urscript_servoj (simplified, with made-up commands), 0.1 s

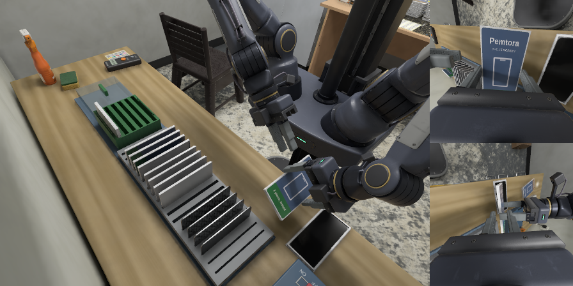R joints 6 40 47 117 -19 21 47, 357 109 984, 1 71 -71, 1 71 71, 24. L joints 2 24 -18 115 32 53 -42, 385 184 921, 0 -63 -78, 0 78 -63, 85. Torso joints 507. Base. Camera 777 316 1449, -45 -52 -73, -77 64 2
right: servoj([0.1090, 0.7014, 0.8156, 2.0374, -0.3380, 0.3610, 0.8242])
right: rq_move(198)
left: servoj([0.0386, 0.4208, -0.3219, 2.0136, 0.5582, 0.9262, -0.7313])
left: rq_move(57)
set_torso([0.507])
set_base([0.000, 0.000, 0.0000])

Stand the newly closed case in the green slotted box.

right: servoj([0.1588, 0.6736, 0.8610, 2.0407, -0.3155, 0.4004, 0.8035])
left: servoj([-0.0387, 0.4383, -0.3841, 2.0178, 0.4287, 0.8081, -0.6355])
left: rq_move(76)
